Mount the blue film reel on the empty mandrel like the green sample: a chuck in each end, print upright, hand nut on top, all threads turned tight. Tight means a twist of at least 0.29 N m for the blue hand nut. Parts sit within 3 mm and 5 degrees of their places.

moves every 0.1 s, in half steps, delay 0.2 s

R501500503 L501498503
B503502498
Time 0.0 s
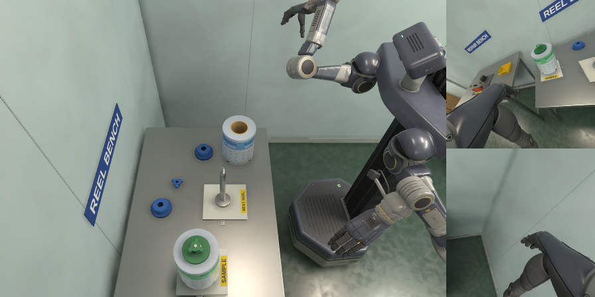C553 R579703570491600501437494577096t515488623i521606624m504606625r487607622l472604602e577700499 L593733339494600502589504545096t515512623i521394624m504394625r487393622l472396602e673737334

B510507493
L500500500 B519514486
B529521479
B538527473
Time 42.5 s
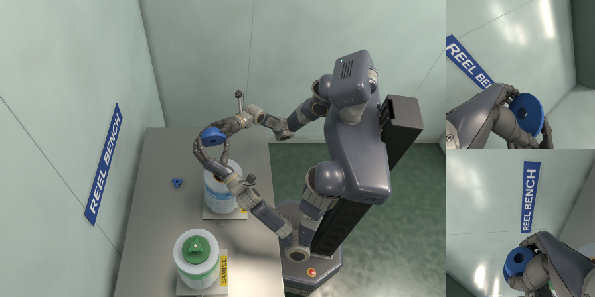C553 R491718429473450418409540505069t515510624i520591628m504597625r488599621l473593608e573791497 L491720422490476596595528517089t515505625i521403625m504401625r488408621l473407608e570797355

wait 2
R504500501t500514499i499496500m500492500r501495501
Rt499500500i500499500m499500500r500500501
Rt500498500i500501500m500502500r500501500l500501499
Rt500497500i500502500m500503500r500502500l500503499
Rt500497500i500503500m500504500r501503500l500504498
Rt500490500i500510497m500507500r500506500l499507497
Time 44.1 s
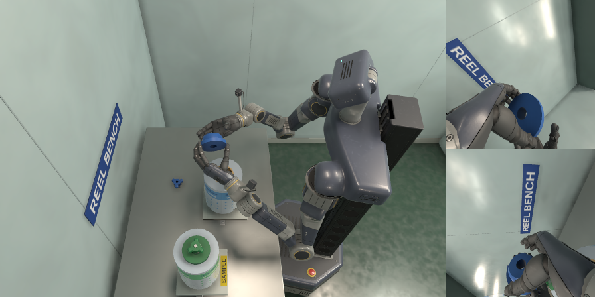C553 R491719433473450418409541505091t515495624i520602625m504599625r488601621l472599605e575791499 L491723416490477597594528517089t515506625i521403625m504401625r488408621l473408608e575798357

R508506547510500501500i500498500 L516558514466502506500
R509508549516500503500 L513550517465502505500
R513508551522500503500 L511540516463502504500
R516510552524500504500 L509532516463502504500
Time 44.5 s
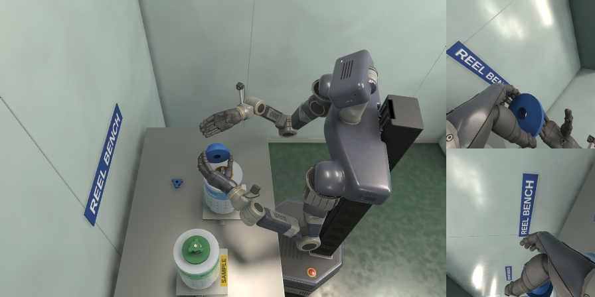C553 R492720443473453416409540507088t515496624i521598626m504599625r488599621l472599605e580792503 L495735416491496600594534510089t515506625i521403625m504401625r488408621l473408608e582800367

R519512551524500504500e519490532 L508524515465502505500t503477503i499515502e475490437
R520514549524500504500 L506518513465504503500e465484423
R520514547524498504500 L505514510465504503500e453476421
R520514547524498504500 L504510512465504503500e444470422
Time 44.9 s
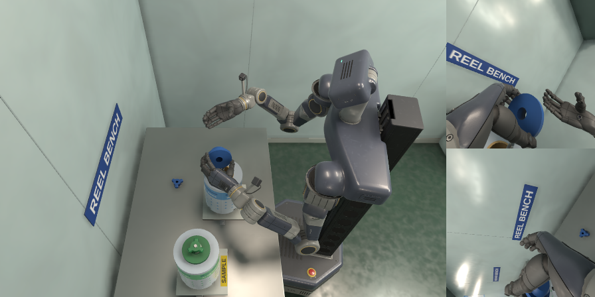C553 R495723454474467409408536514088t515496624i521598625m504599625r488599621l472599605e584790509 L496744419492523597592538498089t515506625i521403625m504401625r488408621l473408608e579799360

R520514547524500504500 L503504509465504503500
R520514547524500504500 L504502508465504503500t499478502
R520514547524500504500 L504502508465504503500
R520514547524500504500 L502500507465504503500
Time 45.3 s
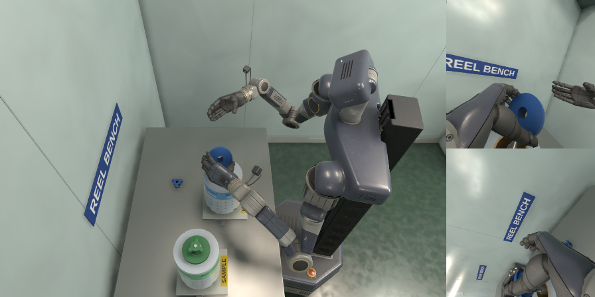C553 R499727465475484405407530519088t515496624i521598625m504599625r488599621l472599605e588788514 L497748421495548588591538485089t518505625i521402625m504401625r488408621l473408608e567792343

R521514545524500504500 L502494507465504503500
R521514545524500504500 L503494505465504503500
R521514545524500504500 L503492503466506501500
R522512543524500504500e518486523 L504490501464506501500t498478502m501508501e425414477
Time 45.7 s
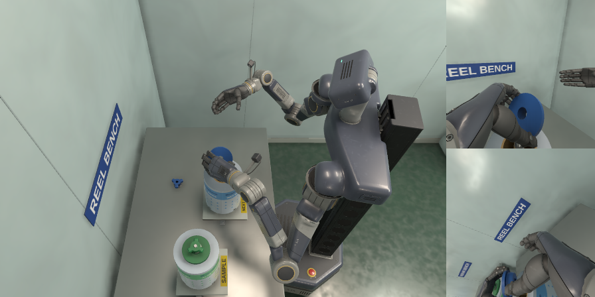C553 R504731475475501403406524524088t515496624i521598625m504599625r488599621l472599605e591787518 L497749423496570572590534472089t516505625i520402625m504401625r488408621l473408608e550780332

R522512543524500504500 L504490499464506501500e429412485
R520512542524500504500 L505490497464506501500r500504500e436416496
R518512540524500504500 L507492498464506501500e441418506
R518512540524500504500 L505492497466506501500e449420513
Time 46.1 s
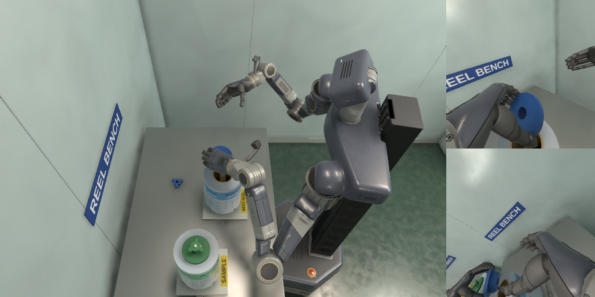C553 R508735485475517405405516528088t515496624i521598625m504599625r488599621l472599605e595784522 L497748423498586551588526461089t516505625i521402625m504401625r488408621l473408608e534762327

R517510537524500504500 L505492497464506501500t497478502r500501500
R516508533524500504500 L507492498464506501500
R516508528522500503500 L509494499466506501500
R513506523520500503500 L507496498468506502500
